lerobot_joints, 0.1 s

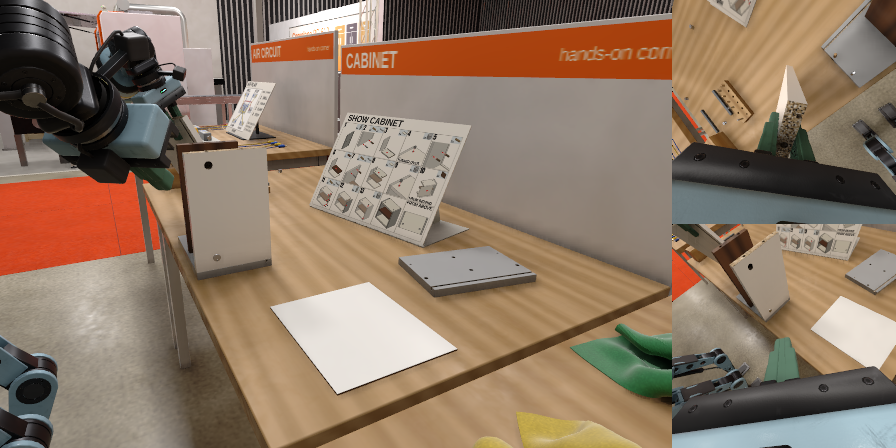R joints 100 113 -83 125 133 -48 -60, 362 -412 1014, 48 60 -64, 79 -62 1, 0. L joints 92 32 -61 123 55 -116 14, 478 154 997, 41 11 -91, -77 -49 -41, 16. Torso joints 428. Base. Camera 305 -966 1139, 45 83 -33, 88 -47 1
{"right_j1.pos": 99.5, "right_j2.pos": 113.0, "right_j3.pos": -82.5, "right_j4.pos": 124.5, "right_j5.pos": 132.9, "right_j6.pos": -47.5, "right_j7.pos": -59.7, "right_grip.pos": 0, "left_j1.pos": 92.1, "left_j2.pos": 32.4, "left_j3.pos": -60.6, "left_j4.pos": 123.3, "left_j5.pos": 55.1, "left_j6.pos": -115.7, "left_j7.pos": 13.6, "left_grip.pos": 14, "t1.pos": 427.9, "forward.pos": 0.0, "left.pos": 0.0, "turn_left.pos": 0.0}

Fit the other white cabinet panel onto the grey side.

{"right_j1.pos": 99.5, "right_j2.pos": 112.9, "right_j3.pos": -82.6, "right_j4.pos": 124.5, "right_j5.pos": 132.8, "right_j6.pos": -47.5, "right_j7.pos": -59.7, "right_grip.pos": 0, "left_j1.pos": 100.9, "left_j2.pos": 32.6, "left_j3.pos": -60.6, "left_j4.pos": 117.1, "left_j5.pos": 75.6, "left_j6.pos": -116.3, "left_j7.pos": 21.5, "left_grip.pos": 1, "t1.pos": 428.2, "forward.pos": 0.2, "left.pos": 0.1, "turn_left.pos": 0.0}
